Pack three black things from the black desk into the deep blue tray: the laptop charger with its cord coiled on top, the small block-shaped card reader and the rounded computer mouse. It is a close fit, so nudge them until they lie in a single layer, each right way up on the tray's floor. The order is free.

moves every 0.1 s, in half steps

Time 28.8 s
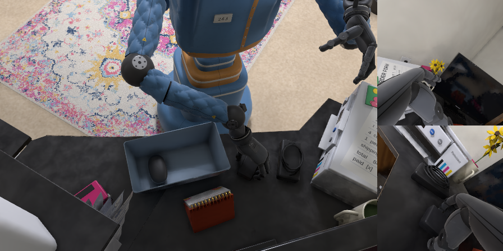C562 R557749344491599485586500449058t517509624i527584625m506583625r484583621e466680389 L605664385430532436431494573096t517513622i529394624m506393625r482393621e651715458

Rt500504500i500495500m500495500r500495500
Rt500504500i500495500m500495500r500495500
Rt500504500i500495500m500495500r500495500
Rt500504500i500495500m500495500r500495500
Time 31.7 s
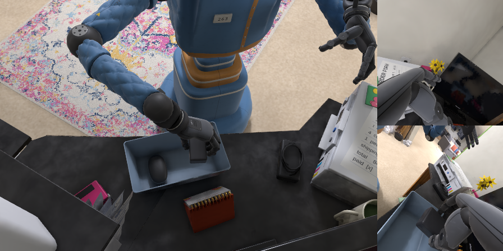C562 R510714346502598482599500512045t517514624i526575625m506575625r485575621e430670404 L604664385430532436431494573096t517513622i529394624m506393625r482393621e651715458

R411520502502470500500e496508503
R431528503502478500500
R464538503500488502500
R488532502
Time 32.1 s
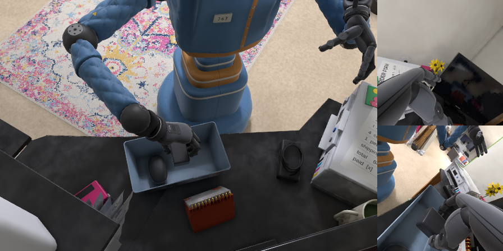C562 R498720346505598483597500526045t517514624i526575625m506575625r485575621e426672407 L604664384430532436431494573096t517513622i529394624m506393625r482393621e651715459

R496516503
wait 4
R498502502
hold
hold
R500522500500498500500
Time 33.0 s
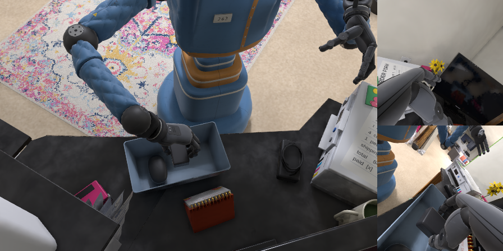C562 R498721346504598483597500526045t517514624i526575625m506575625r485575621e426673407 L605664384430532436431494573096t517513622i529394624m506393625r482393621e651715459

R500544500500496500500
R500566500
R498578500
R498574502e527524481
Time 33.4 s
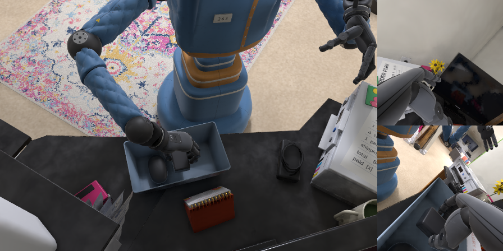C562 R499735345504599484596500528045t517514624i526575625m506575625r485575621e428678406 L605665384430532436431494573096t517513622i529394624m506393625r482393621e651715459

R496560501
R487544498
R479534498
R471518495
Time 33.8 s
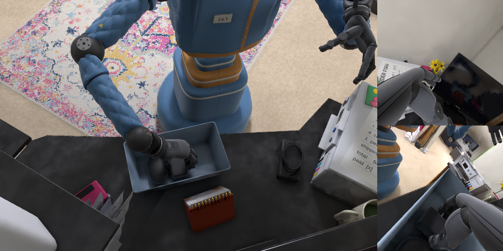C562 R497745345504599483596500528045t517514624i526575625m506575625r485575621e429682406 L605664385430532436431494573096t517513622i529394624m506393625r482393621e651715458

R466508494
R466508494
R471510495500498500500
R479510498
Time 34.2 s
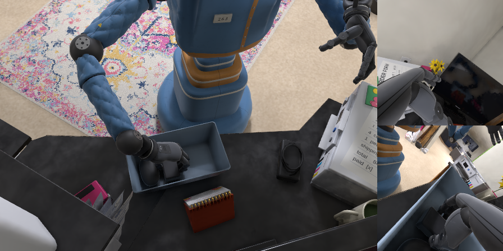C562 R490746343505598483596500528045t517514624i526575625m506575625r485575621e428682407 L605664385430532436431495573096t517513622i529394624m506393625r482393621e651715458

hold
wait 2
Rt501509499i500496499m500497499r500499500
Rt501500500i500499500m500499500r500499500
Rt500499500i500501500m500501500r500501500
